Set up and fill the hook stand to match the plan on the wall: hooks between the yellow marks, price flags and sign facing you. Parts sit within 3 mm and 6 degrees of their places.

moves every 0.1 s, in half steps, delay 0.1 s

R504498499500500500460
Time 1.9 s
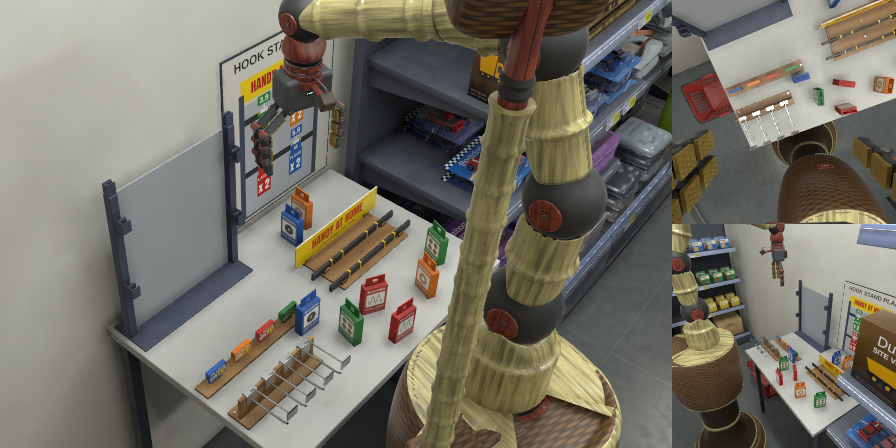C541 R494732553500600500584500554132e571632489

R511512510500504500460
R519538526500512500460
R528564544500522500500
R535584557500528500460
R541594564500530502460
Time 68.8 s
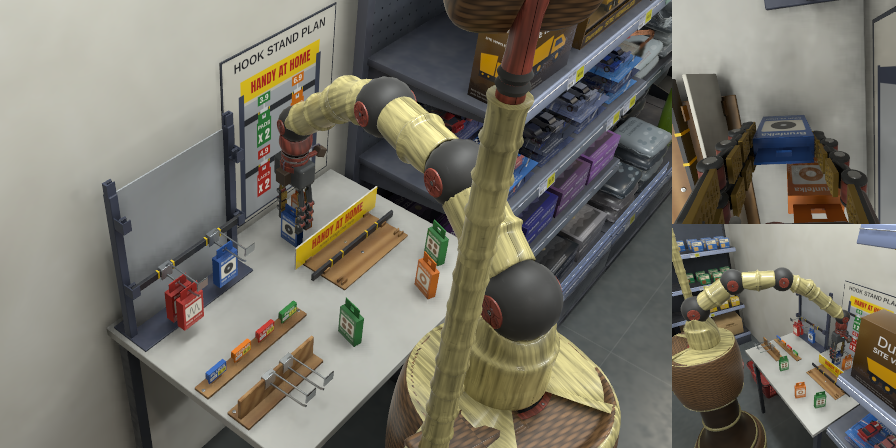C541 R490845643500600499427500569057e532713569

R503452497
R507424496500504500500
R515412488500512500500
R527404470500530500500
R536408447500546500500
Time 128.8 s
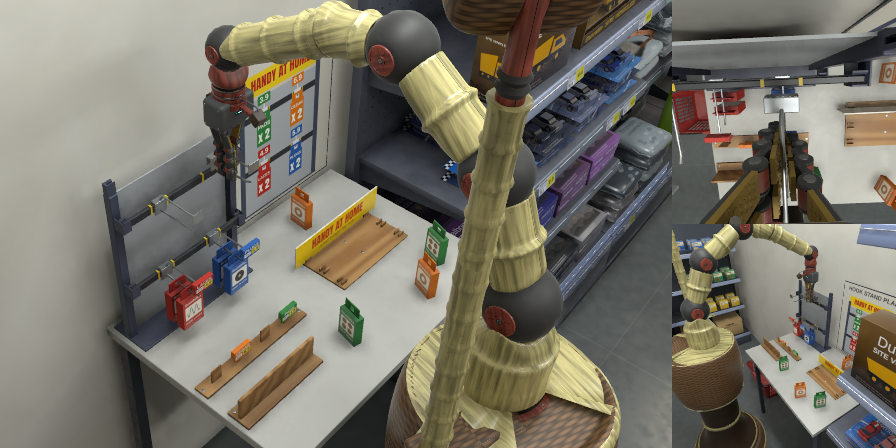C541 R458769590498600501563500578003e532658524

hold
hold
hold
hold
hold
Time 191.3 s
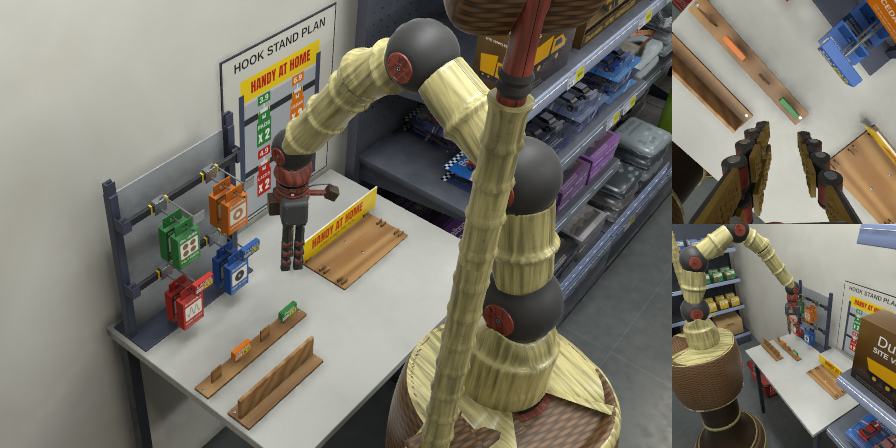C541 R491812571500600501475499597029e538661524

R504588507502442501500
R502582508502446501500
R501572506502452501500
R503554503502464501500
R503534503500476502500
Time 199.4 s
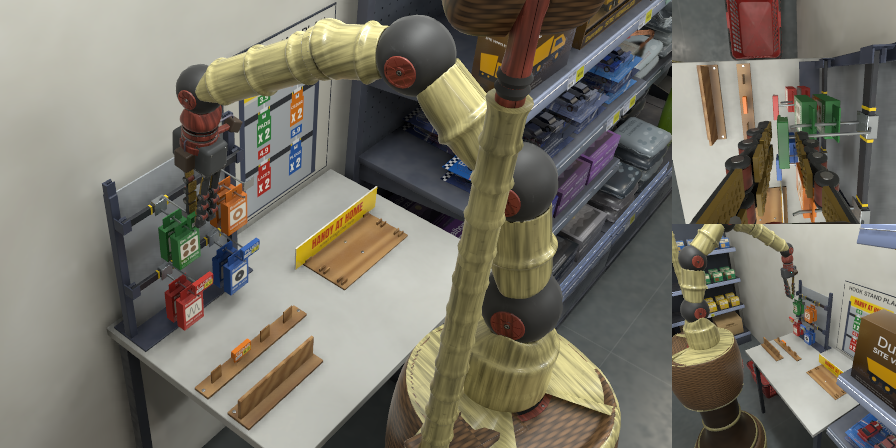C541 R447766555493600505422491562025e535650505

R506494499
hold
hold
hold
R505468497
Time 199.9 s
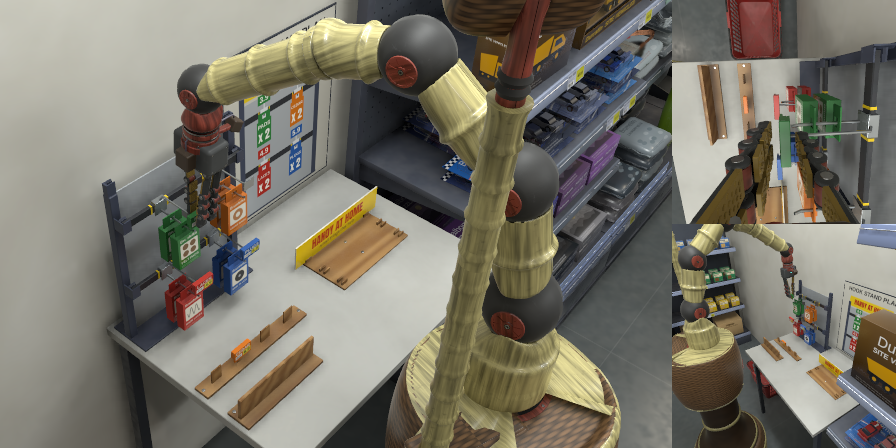C541 R447766555493600505422491562025e535649505

R514442490500500500505
R541434473
R567456456
R568506458498500499500
R552562470497500497500
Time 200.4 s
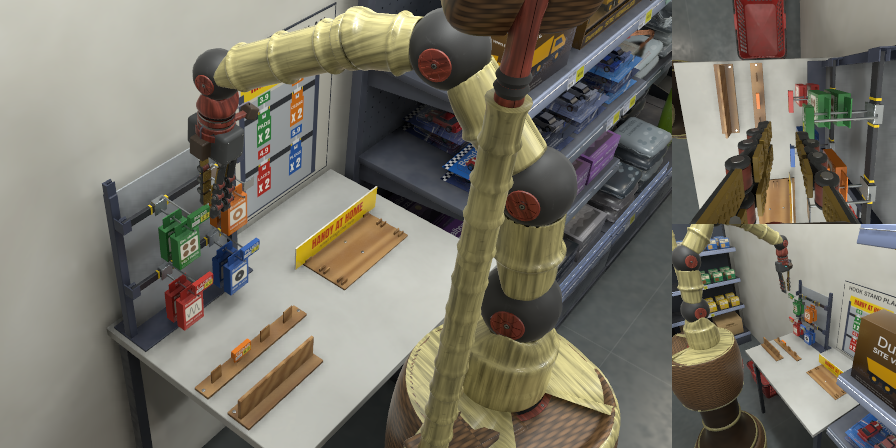C541 R457755548492600505422491562027e545643499

R528602487
R511614495497500497500
R510616498
R514612498500500498500
R515610496
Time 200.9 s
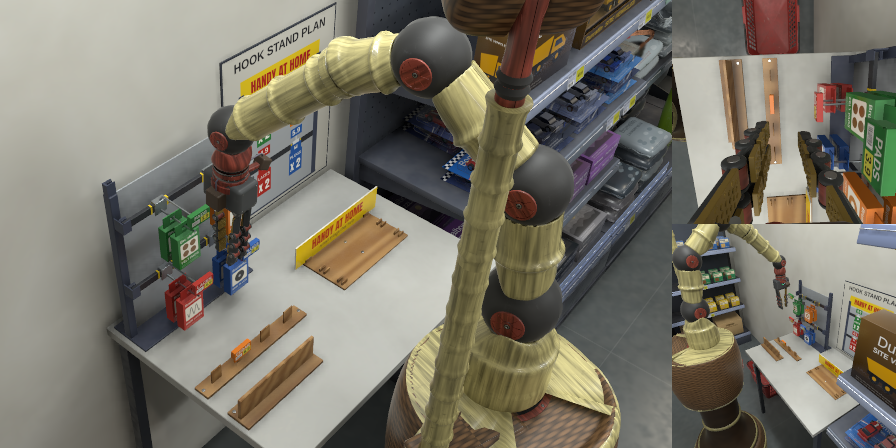C541 R462784546495600503422495562030e540648502

R514610497500500500500
R512612497
R510614499498500500500
R512614499
R512610499500502500500
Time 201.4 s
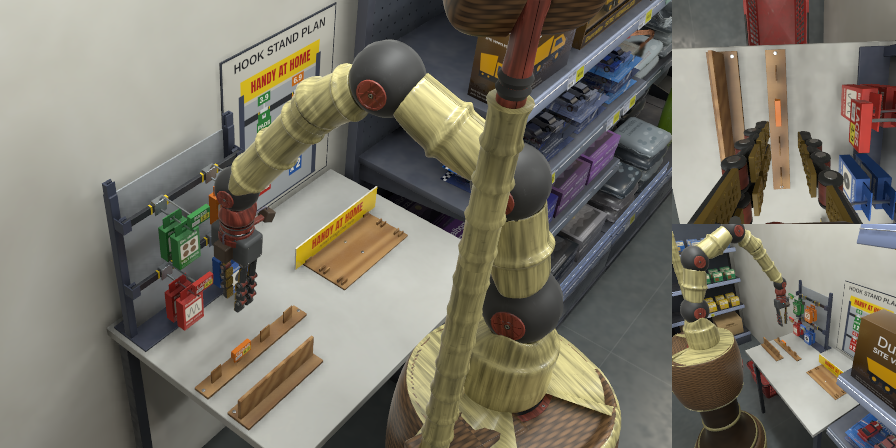C541 R465815545497600502422497562030e526662510

R510598499500502500500
R508584498500500500500
R506560499
R508538498500500500500
R504516499
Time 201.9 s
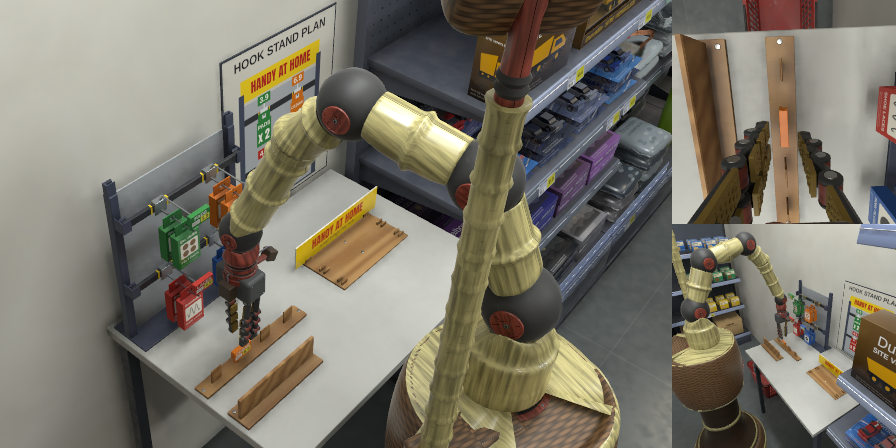C541 R467839545498600501422498563030e515678517

hold
R502496500
hold
R502500500500500500493
R502520500
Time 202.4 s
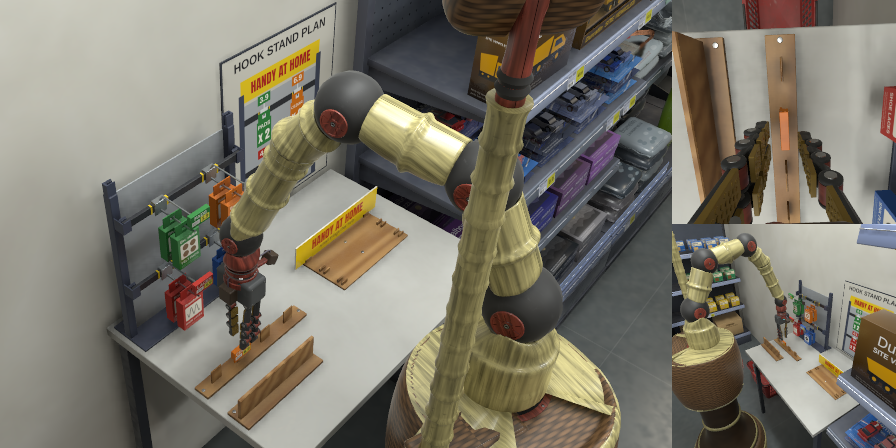C541 R467840545498600501422498563030e514680518

R502540500
R502546500
R502536500
R502516500
hold
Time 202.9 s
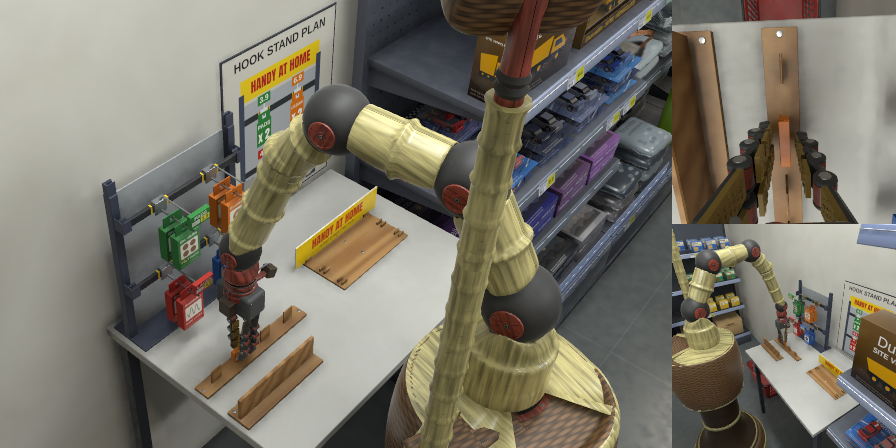C541 R467851545499600501422499563023e510687520

R502494500
R504496499502500500486
hold
R502498500500500500500
hold
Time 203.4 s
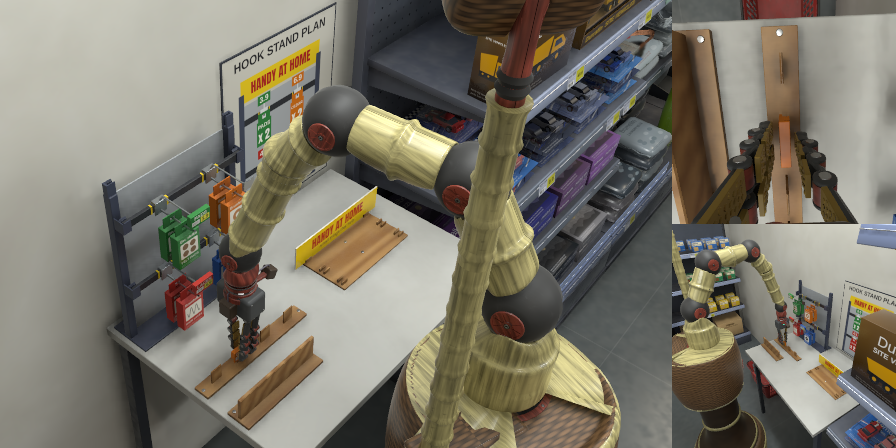C541 R467850545499600502422498563020e510688520

hold
hold
hold
hold
R504474499
R504452499
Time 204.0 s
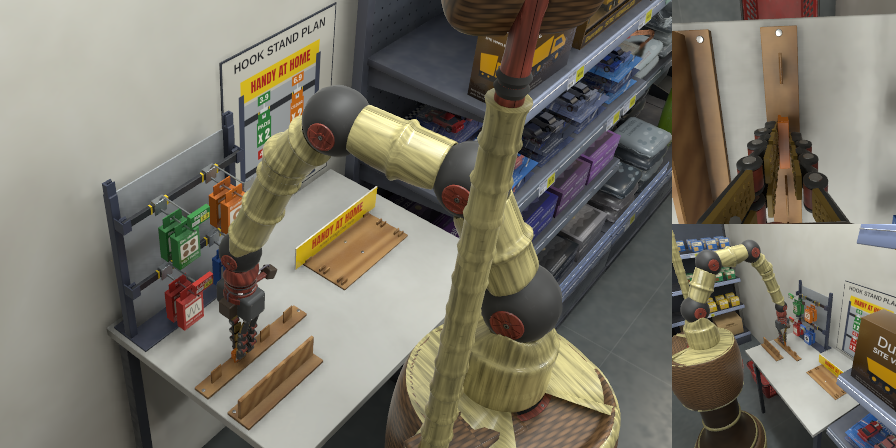C541 R467850545499600501422498563010e510688520

R502438500
R504430501
R505412511
R508394523500500502500
R512382530
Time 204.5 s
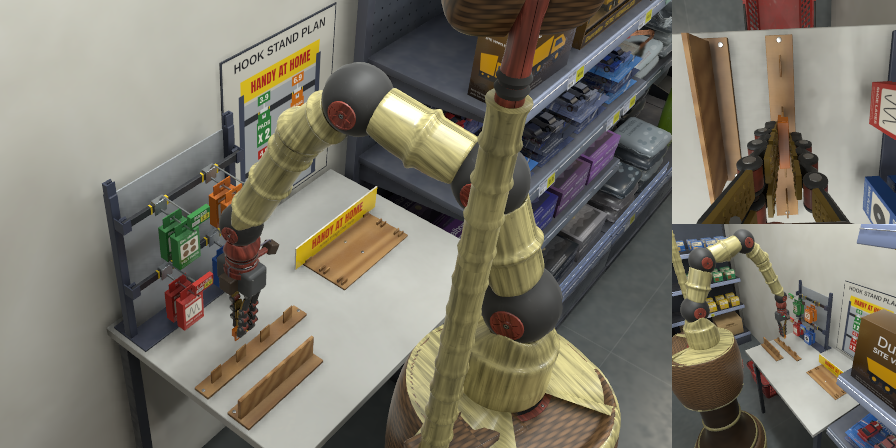C541 R467831546498600502422497563010e517675516

R515380533500500502500
R513378536
R513380534502500500500
R513380534502500501500
R515380535
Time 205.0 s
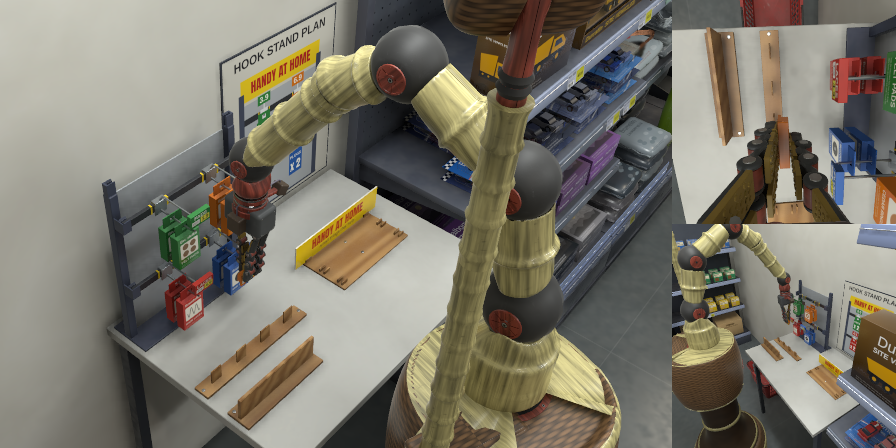C541 R470799555496600503422495563010e533657512

R515380535500500502500
R515380535
R513380536502500501500
R509382537
R494402543
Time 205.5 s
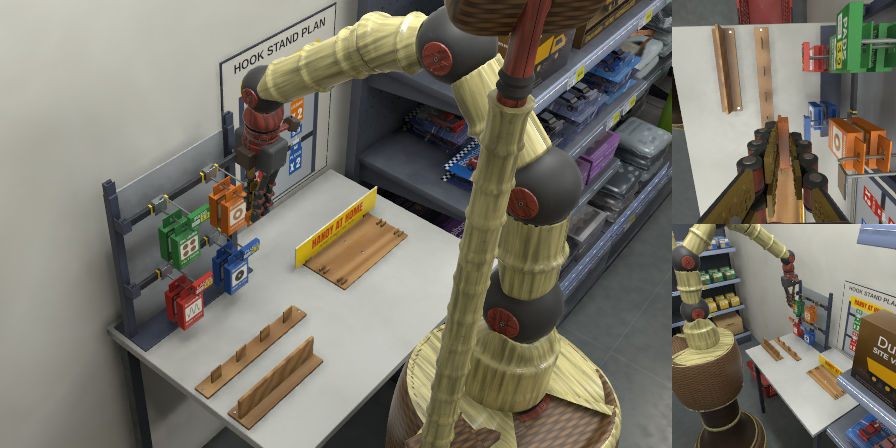C541 R474768565493600505422492563010e548645506

R477430547500500500500
R469464541500500502500
R471486530
R485496514
hold
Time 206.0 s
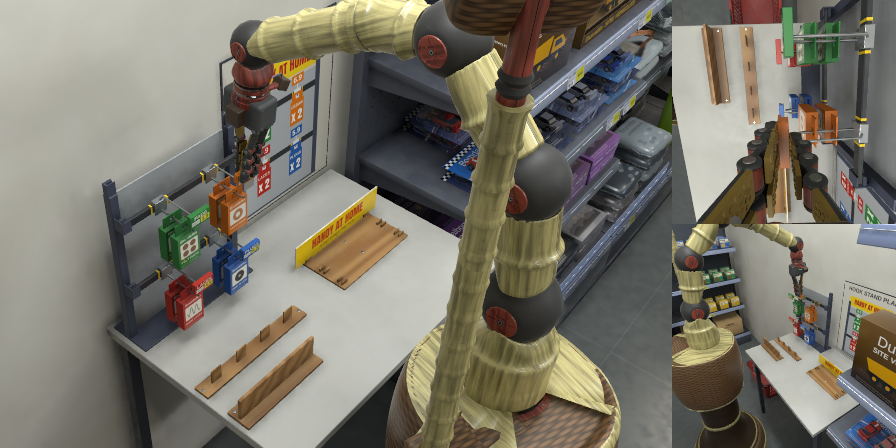C541 R467756575493600505422491563010e547644509

hold
R506494499
hold
hold
hold
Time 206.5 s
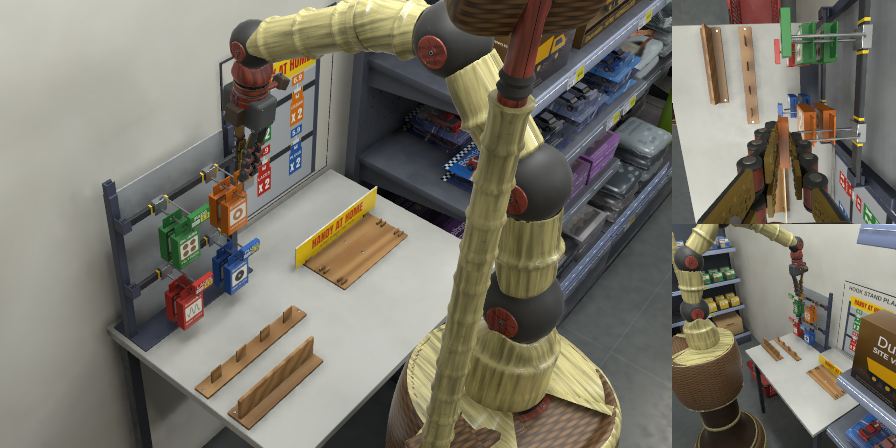C541 R467755575492600505422491562010e547645509

R502498501
hold
hold
hold
R509502510502500500500
R516508521503500497500
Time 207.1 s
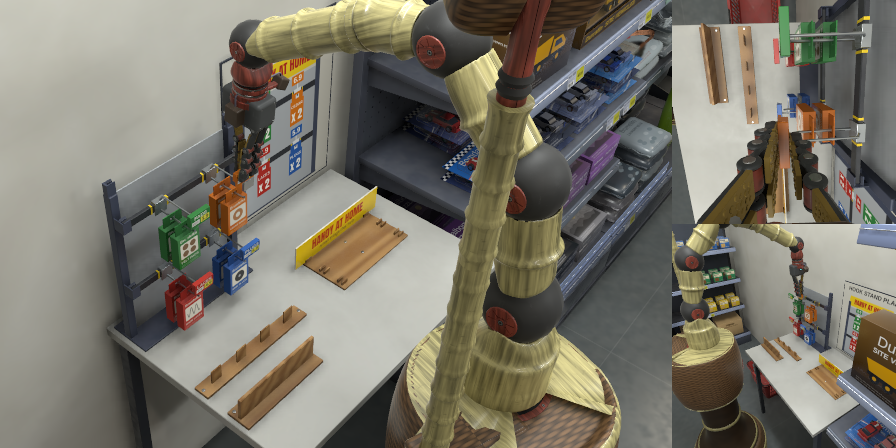C541 R467756576492600505422491562010e547645509

R516510523
R513510519502500500500
R507510513
R503512503
R500512502
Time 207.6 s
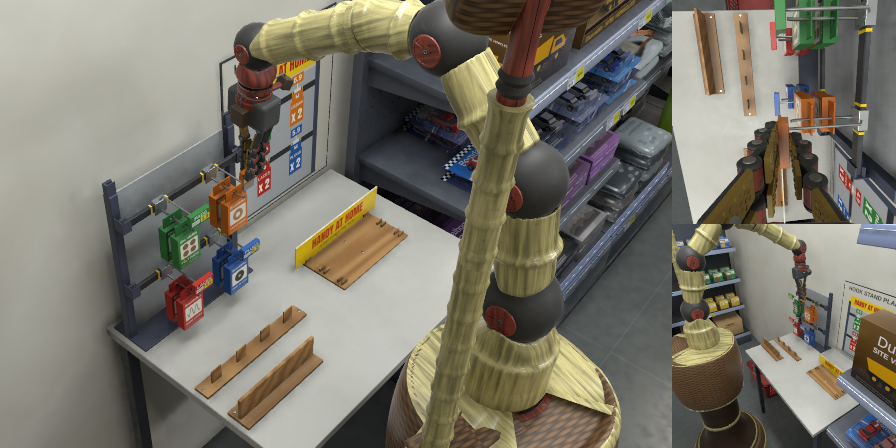C541 R469759581494600507422491562010e546646512

R500514502
R500516502
R502516501
R502516500
R502514500
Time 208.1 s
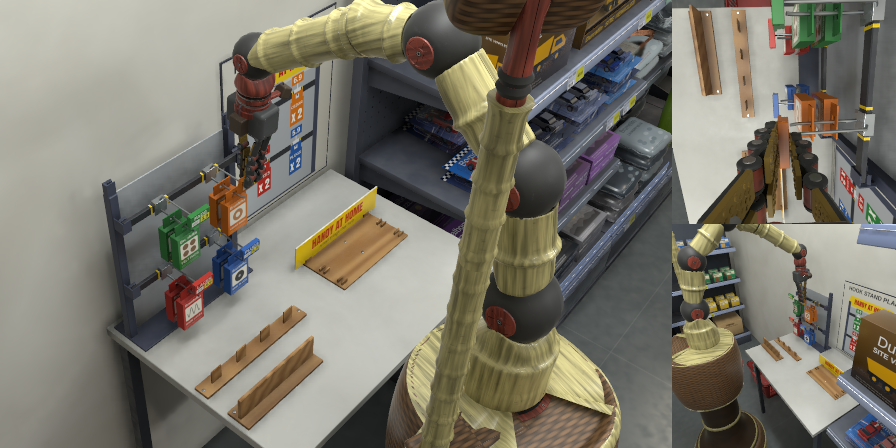C541 R469765581494600507422491562010e544648514

R502508500
hold
R502500500
hold
R502496500
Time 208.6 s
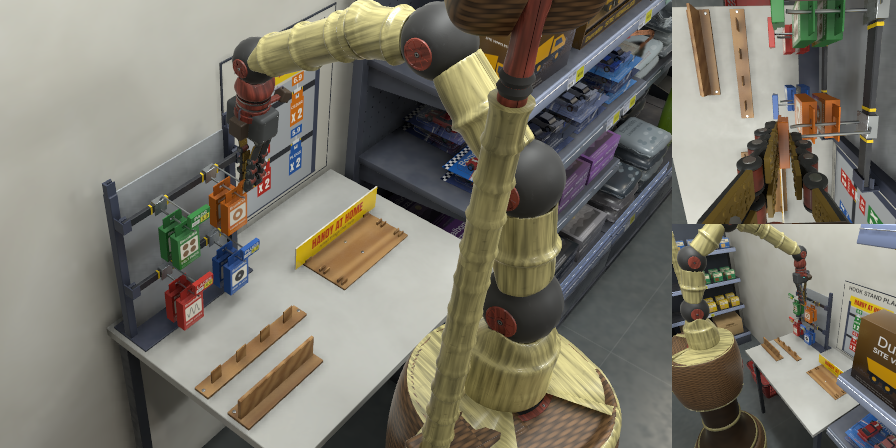C541 R469766581494600507422491562010e543649514

hold
hold
hold
hold
hold
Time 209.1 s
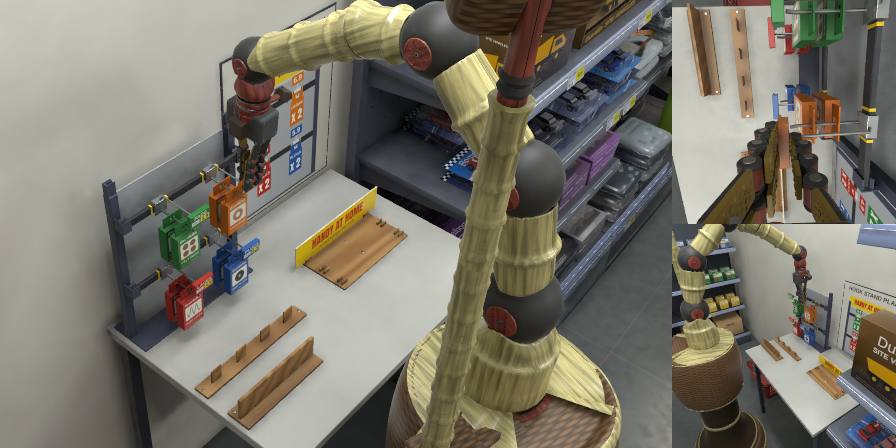C541 R469766581494600507422491562010e543649514

hold
hold
hold
R504496499500500500514
hold
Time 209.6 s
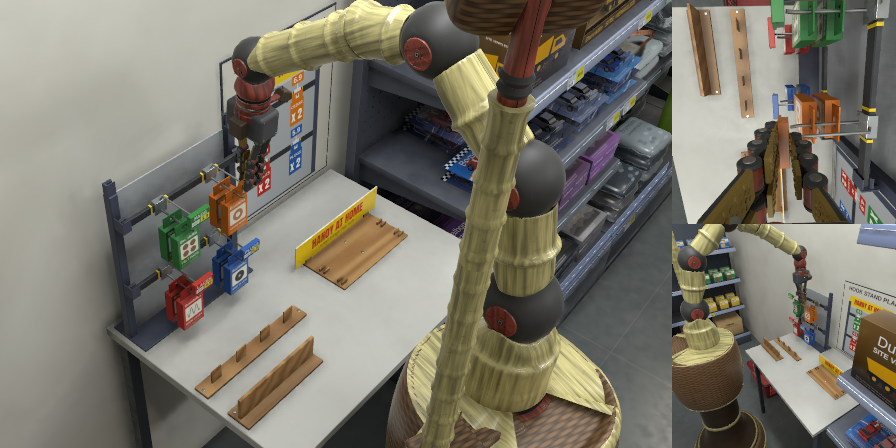C541 R469766581494600507422491562010e543648514

hold
hold
hold
hold
hold
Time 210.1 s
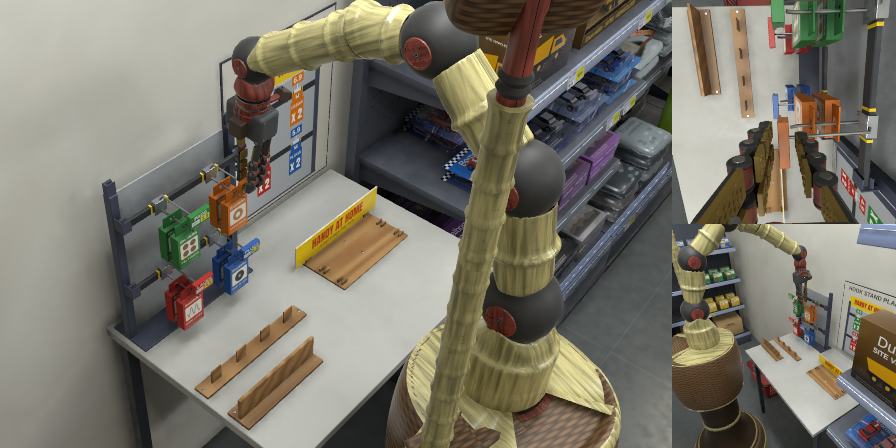C541 R469766581494600507422491562025e543648514

hold
hold
hold
hold
hold
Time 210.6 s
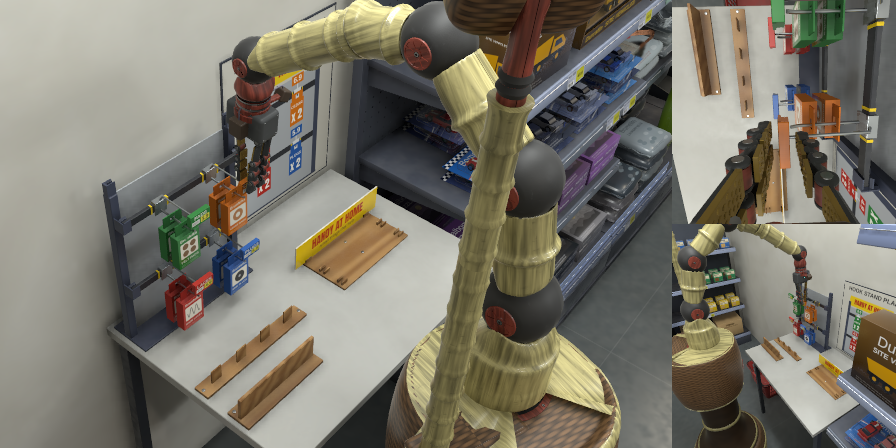C541 R469766581494600507422491562025e543648514

R503496497
hold
hold
R504496499
hold
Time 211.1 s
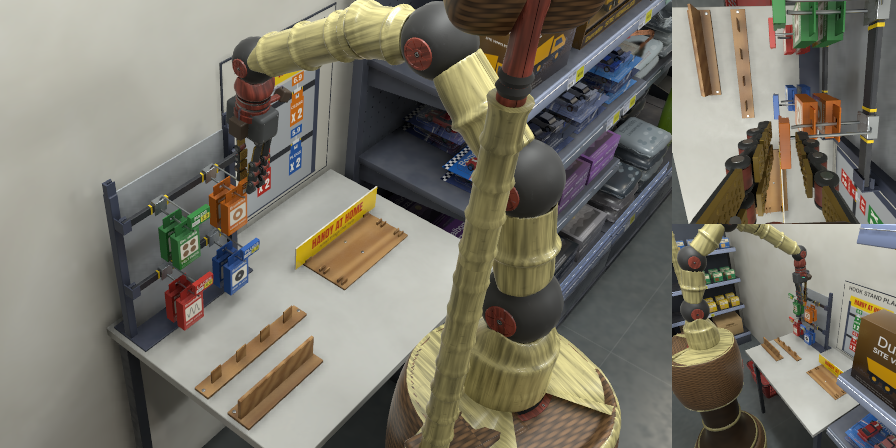C541 R469766581494600507422491562025e543648514

hold
R506478499
R510450499
R526436522
R549442553
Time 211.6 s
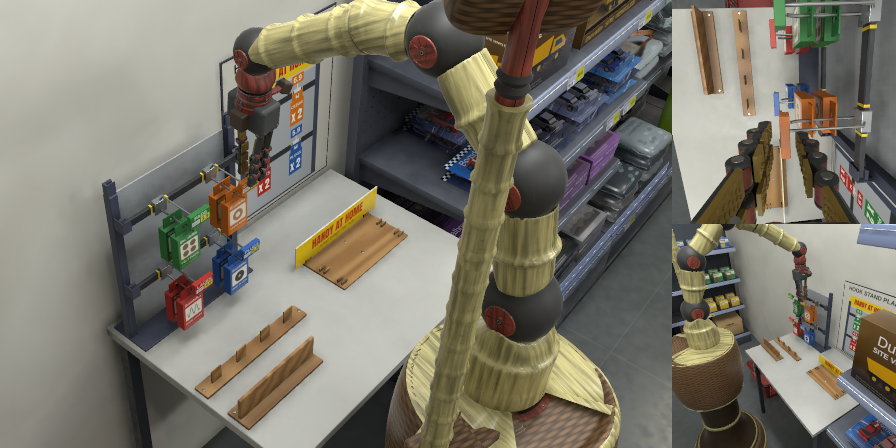C541 R470760581494600507422491562025e545647513

R566472580498500499500
R571508591
R563548585497500497500
R553578571
R547594560500500498500
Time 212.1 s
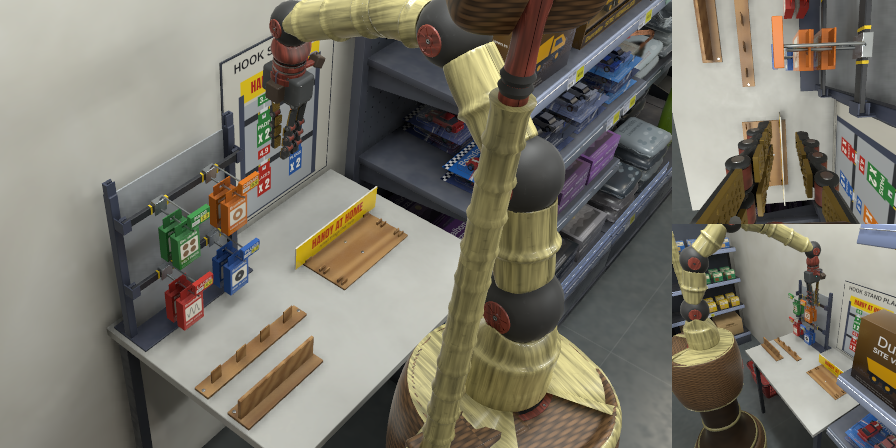C541 R486761603495600505422493562025e549648522

R547598554500500498500
R549600555500500498500
R548600558
R546602558500500498500
R546602556
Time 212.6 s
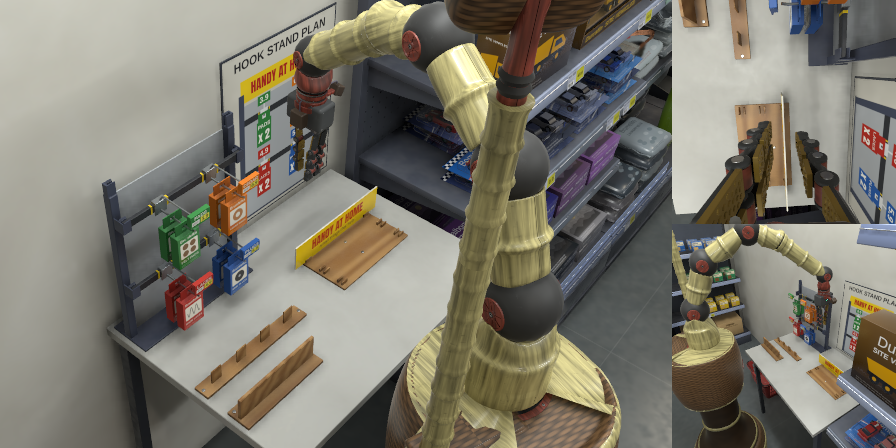C541 R498788619497600503422496562025e546661539

R547602556500500498500
R547600556
R546600558
R546600556501500498500
R543594553500500498500
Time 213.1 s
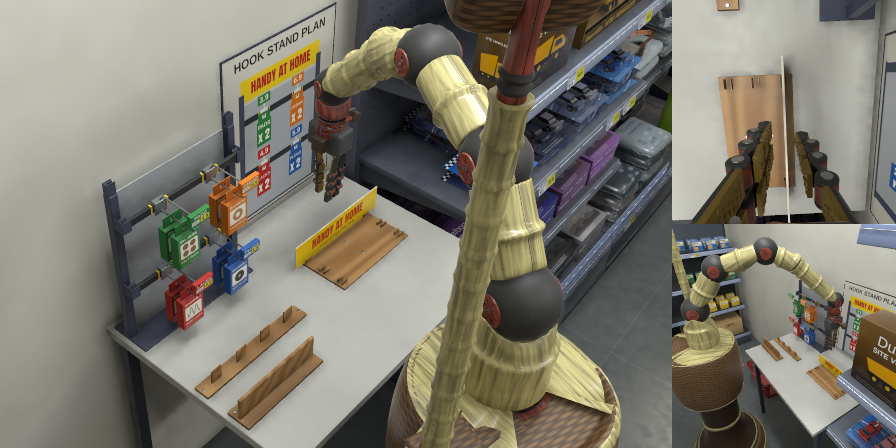C541 R510816635498600501422498563025e546680557

R537584548
R530566538502500500500
R521546524
R511524512
R502506501502500500500
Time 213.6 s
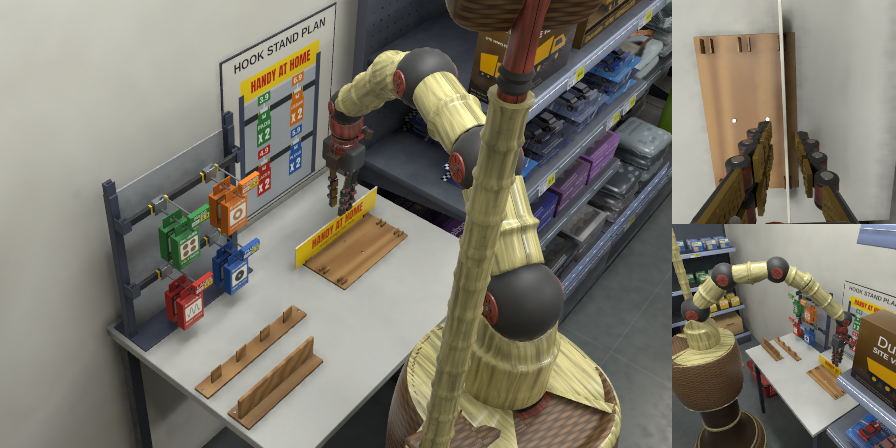C541 R518835646499600500422500562025e548698569

hold
hold
R501498498
hold
hold
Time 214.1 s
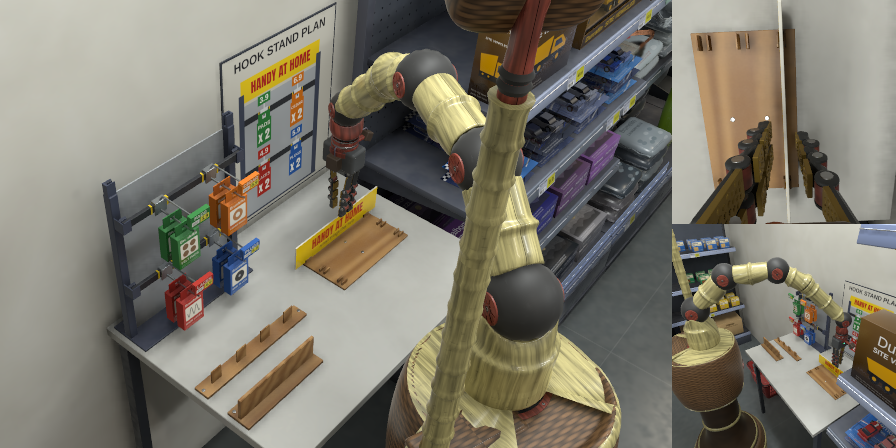C541 R518835646500600500422500562025e548699570

R499498496
hold
hold
R500496498
hold
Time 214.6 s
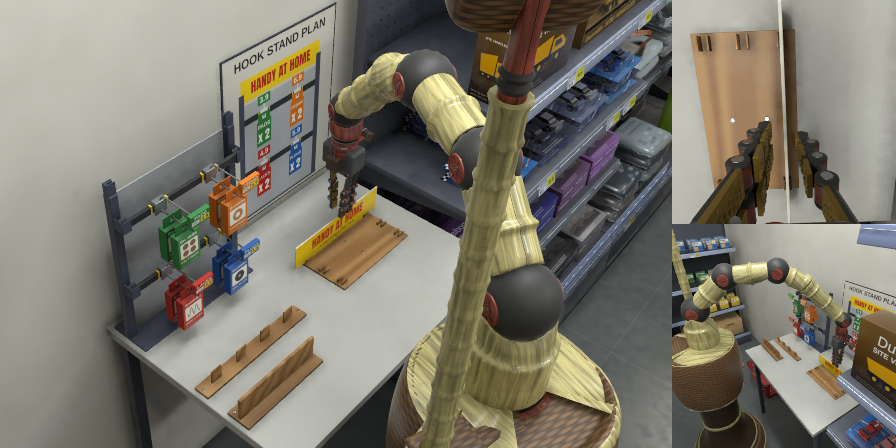C541 R518836646500600500422500563025e548699570

hold
hold
hold
hold
R501522498500500500491
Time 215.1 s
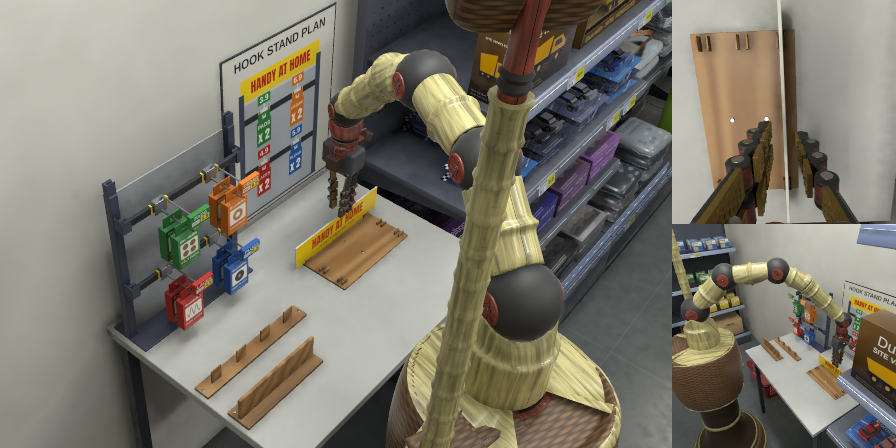C541 R518836646500600500422500562025e548699570

R501548498
R501554498
R500540500
R501520498
hold
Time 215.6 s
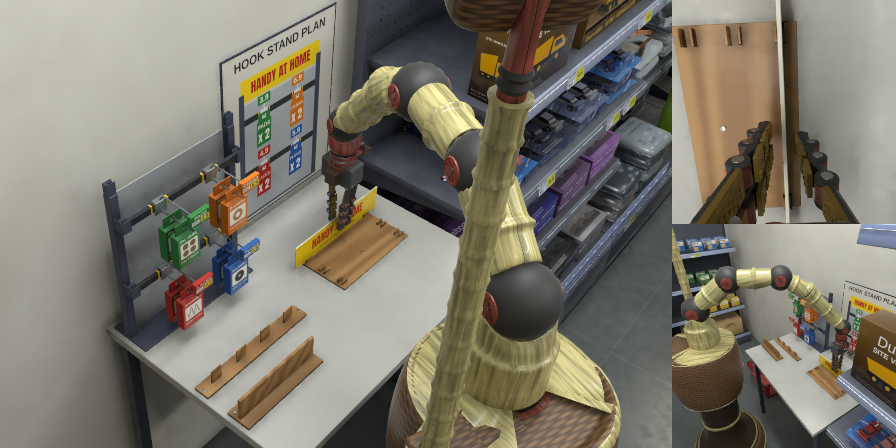C541 R518847646500600500422500562025e547707572

hold
hold
R500498498500502498481
hold
R500496498500500500500
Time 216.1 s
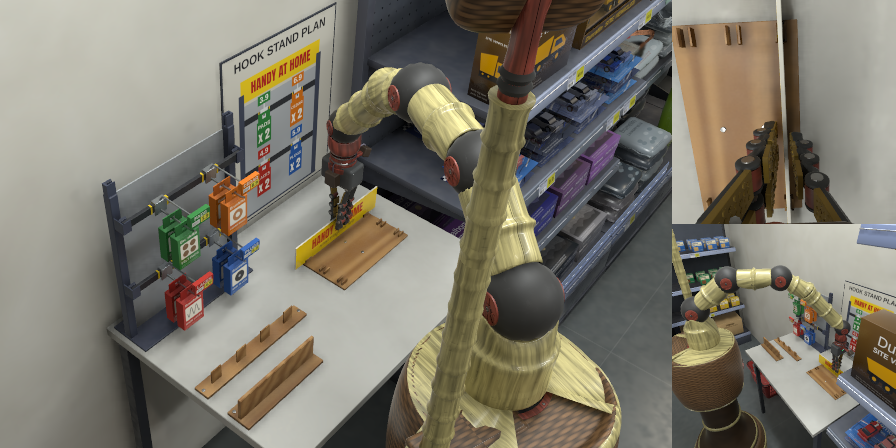C541 R518847646500600500422500563009e547707572

hold
hold
hold
hold
hold
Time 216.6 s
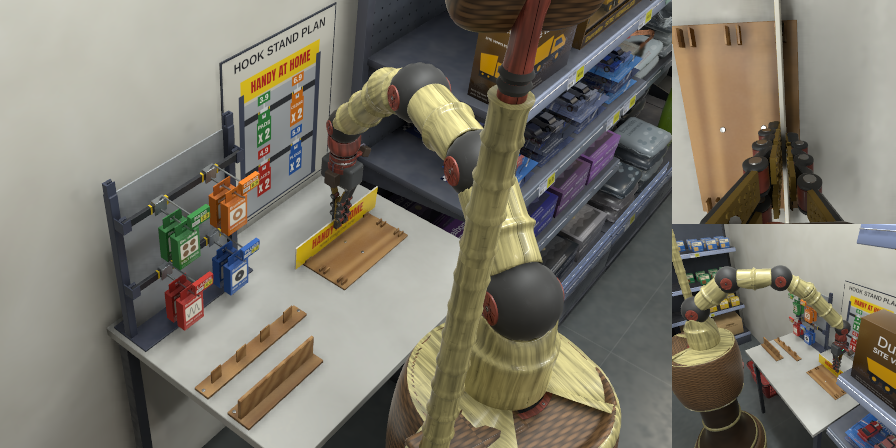C541 R518847646500600500422500563003e547707572

hold
hold
hold
hold
hold
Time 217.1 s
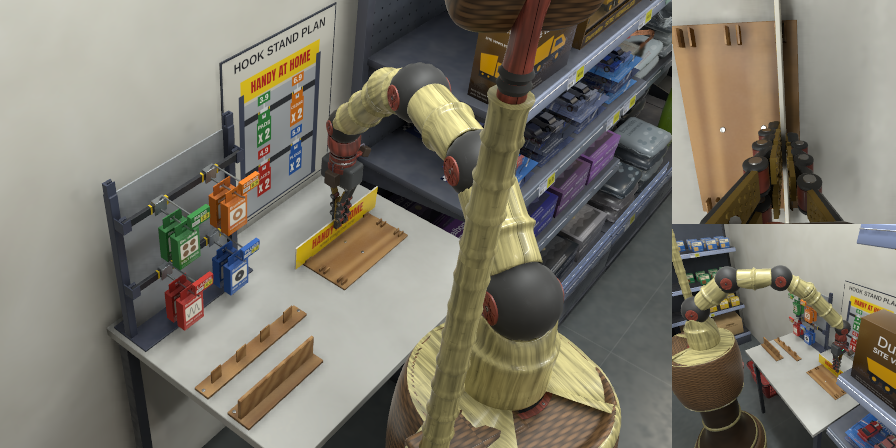C541 R518847646500600500422500563003e547707572

R500492498
R500482498e495500505
R501466498e495484505
R501450498e497470503
R501446498e497468503
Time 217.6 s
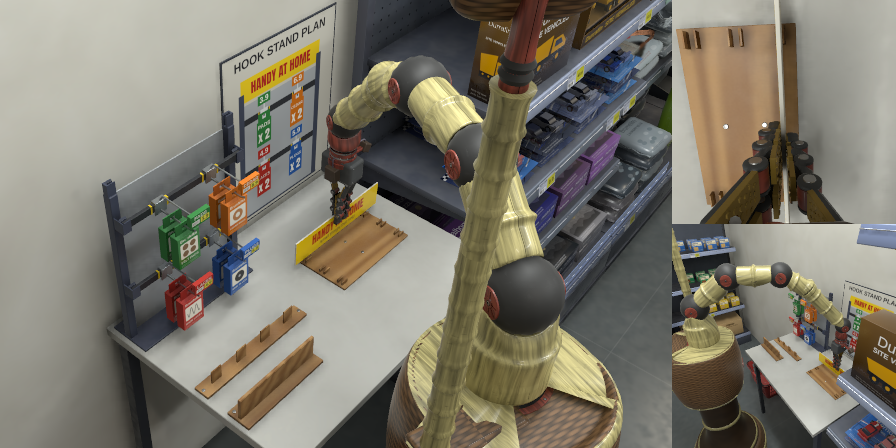C541 R518842646500600500422500563003e547704572

R500448498e497468503
R500452498e497470505
R500454498e497472505
R501458498e497476505
R501462498e497480505
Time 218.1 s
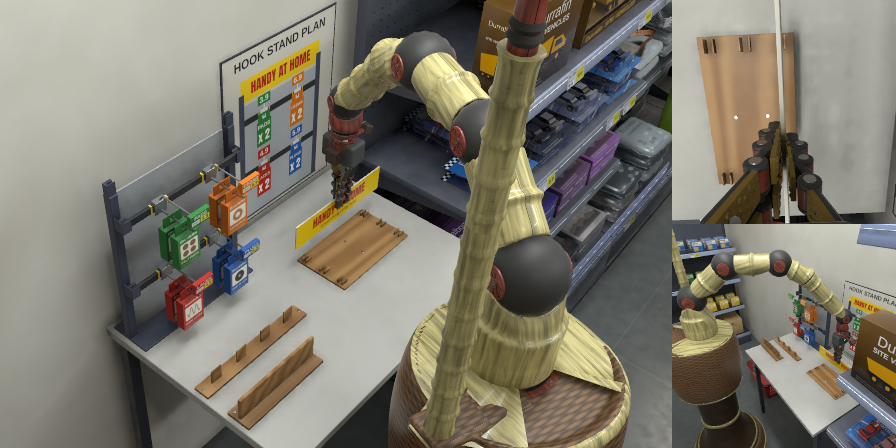C541 R518829646500600500422500563003e547691572

R501464498e495482505
R500464498e495480505
R501470498e496484509
hold
hold
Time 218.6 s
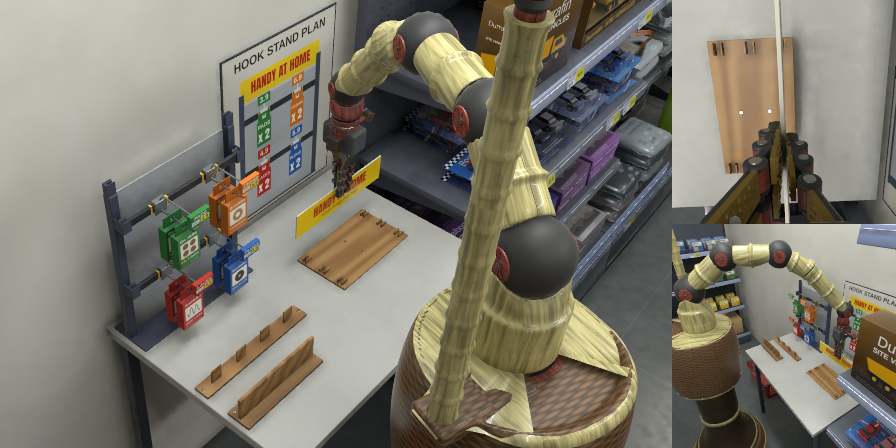C541 R518821646500600500422500563003e547682572

R501500496
hold
hold
hold
hold
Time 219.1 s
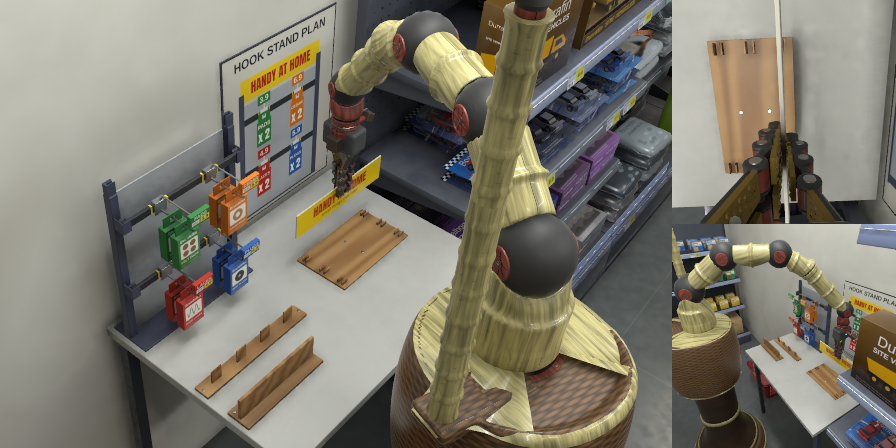C541 R518822646500600500422500563003e547682572

hold
hold
hold
hold
hold
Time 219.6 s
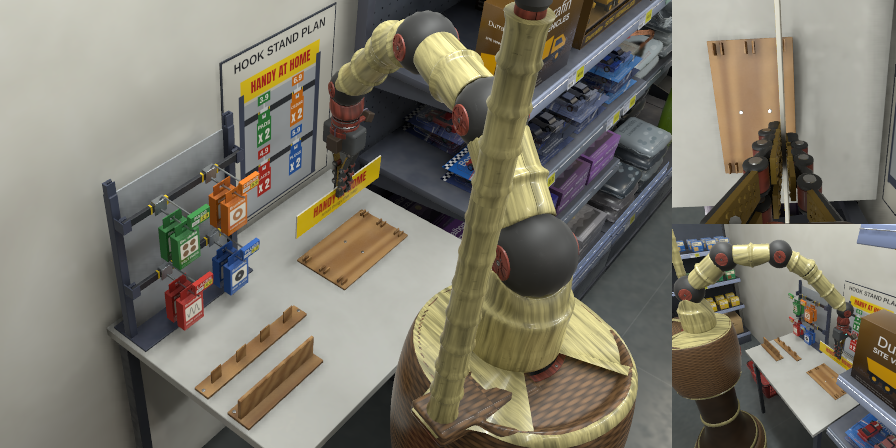C541 R518822646500600500422500563003e547682572

hold
hold
hold
hold
hold
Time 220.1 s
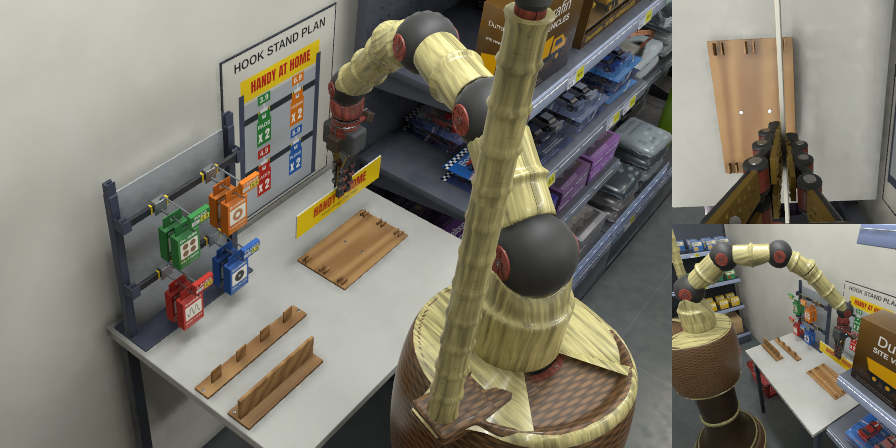C541 R518822646500600500422500563003e547682572

hold
hold
hold
hold
hold
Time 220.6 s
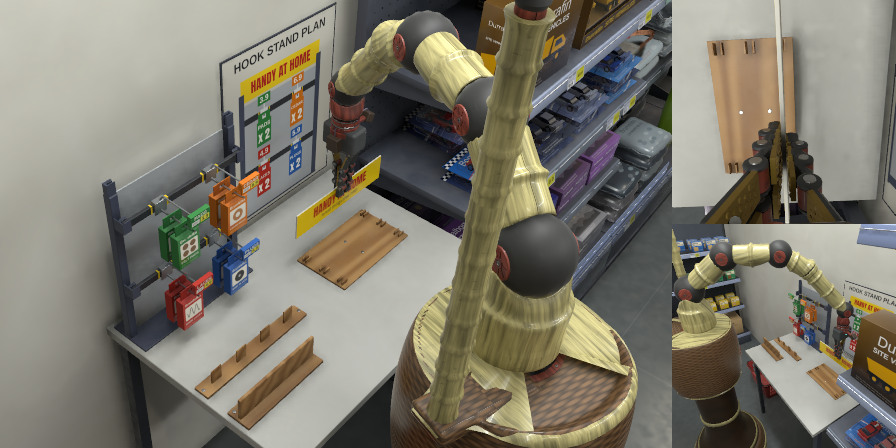C541 R518822646500600500422500563003e547682572

R495468481
R487440464
R481410449
R478398438
R475390436
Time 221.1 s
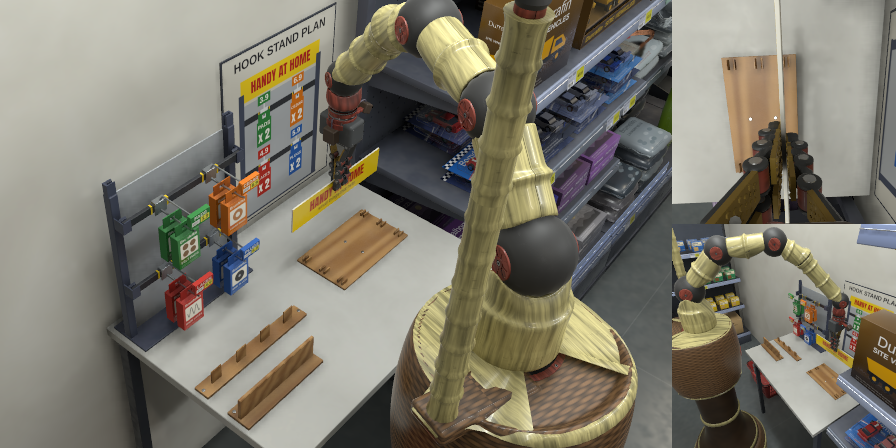C541 R515809638500600501422499563003e546671566

R475392436
R478394438
R477392436
R477390436
R475390436
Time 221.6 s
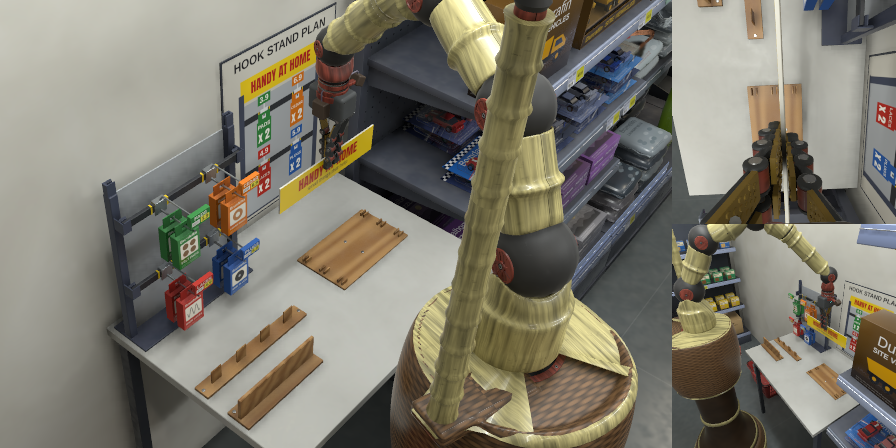C541 R508780621500600501422499563003e547647549

R473390437
R469394436
R457398439
R442406443
R421418450
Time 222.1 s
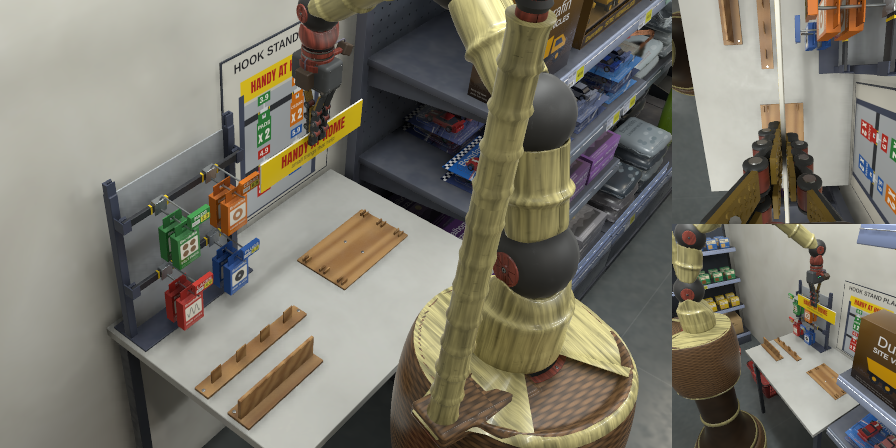C541 R498752604500600501422499563003e549630530

R406432456
R394450465
R386464474
R381476481
R381482485
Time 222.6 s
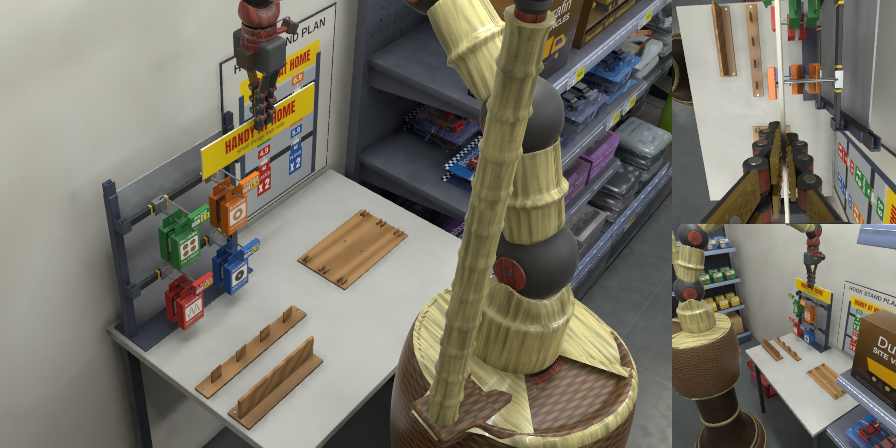C541 R470739594501600500422501563003e540629524

R382488485
R384486484
R393486486
R408488489
R434492492
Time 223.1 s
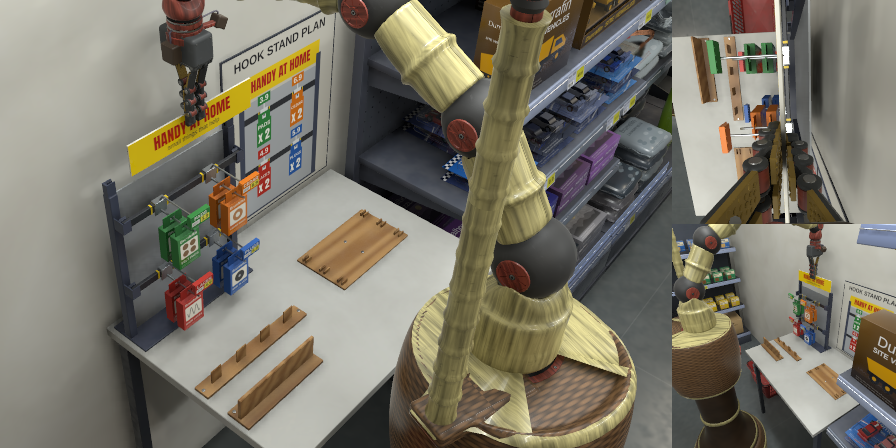C541 R438736591501600500422501563003e521640527

R459492494
R485492498
R500494498
hold
hold
